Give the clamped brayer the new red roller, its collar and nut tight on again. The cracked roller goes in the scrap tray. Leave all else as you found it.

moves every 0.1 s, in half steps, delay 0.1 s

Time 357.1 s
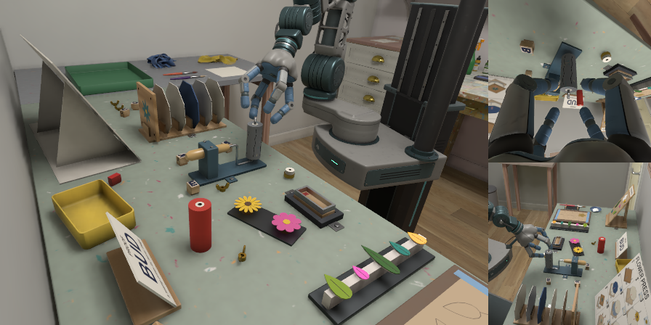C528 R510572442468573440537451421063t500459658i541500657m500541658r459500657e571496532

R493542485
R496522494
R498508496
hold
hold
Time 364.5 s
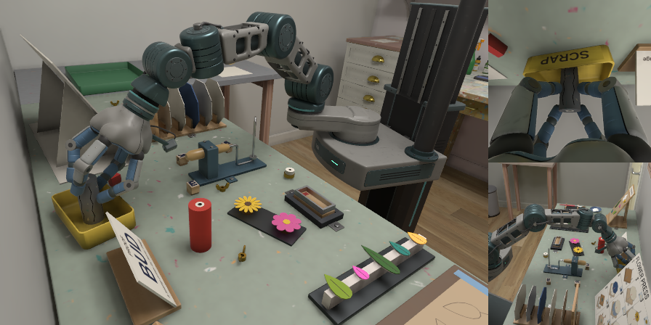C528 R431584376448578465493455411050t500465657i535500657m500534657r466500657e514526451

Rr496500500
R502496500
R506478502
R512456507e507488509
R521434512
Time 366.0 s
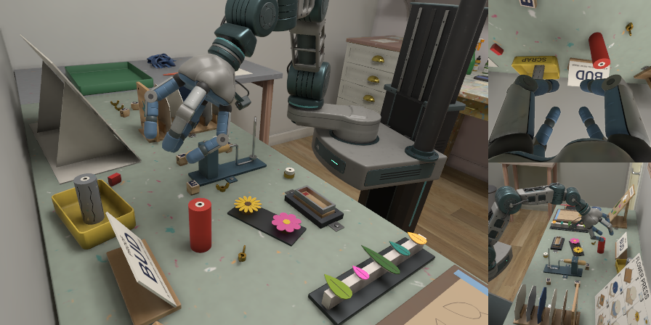C528 R476563374454574452514452413059t500461657i539500657m500539657r461500657e537506469

R583544488498486504500
R565536491498490502500
R545526493500492500500
R522516498
hold
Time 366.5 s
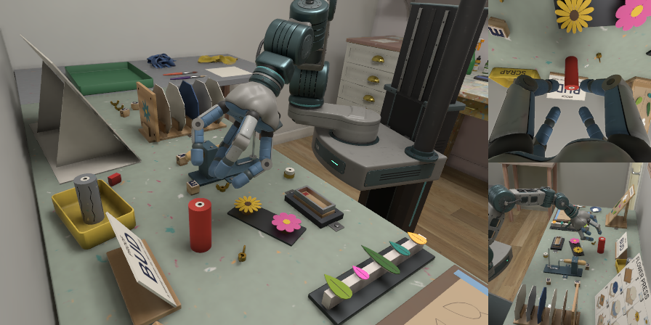C528 R491571371457573447522452415059t500461657i539500657m500539657r461500657e542506471

R500500500
hold
hold
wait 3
R489516485t500498500i502500500m500502500r498500500
R476534470
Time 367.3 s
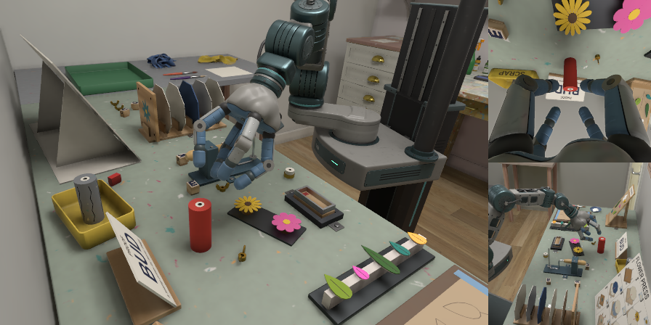C528 R491572370457573447522452415059t500461657i539500657m500539657r461500657e542507470

R469552458498500500500
R469556458
R476550470
R485538483
R494518494
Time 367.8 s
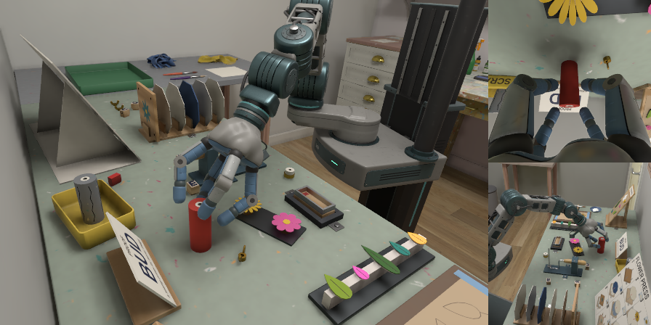C528 R484584362457573447522451415062t500459657i541500657m500541657r460500657e537513460

hold
R500500500
hold
Rt500504500i496500500m500495500r504500500
hold
Rt500504500
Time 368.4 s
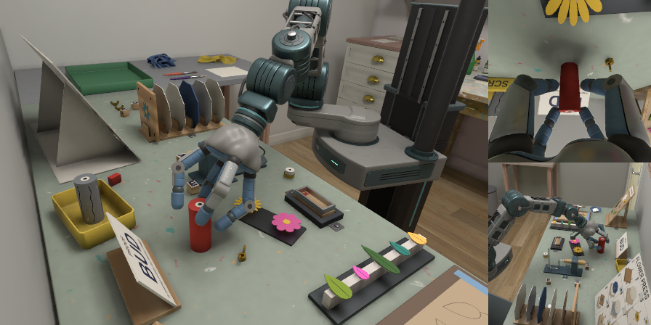C528 R484586361457573446522451416056t500462657i538500657m500538657r462500657e537514459

Rt500504500i496500500m500495500r504500500
Rt500504500
Rt500504500i496500500m500495500r504500500
Rt500504500i496500500m500495500r504500500
Rt500504500m500495500
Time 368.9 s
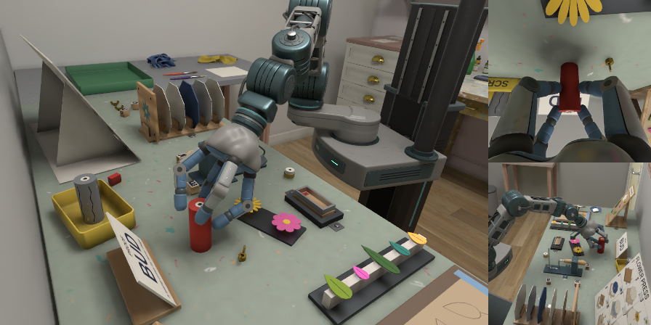C528 R484586361457573446522451416044t500468657i533500657m500531657r467500657e537514459

Rt500499500i496500500m500499500r504500500
Ri501500501m500501500
Ri501500500r503500501
Rt500501500i499500500m500498499r499500500
Rt500505498i491500497m500491497r506500497
Rt500510496i485500494m500484494r513500494
R500496500t500512495i481500492m500481492r517500492
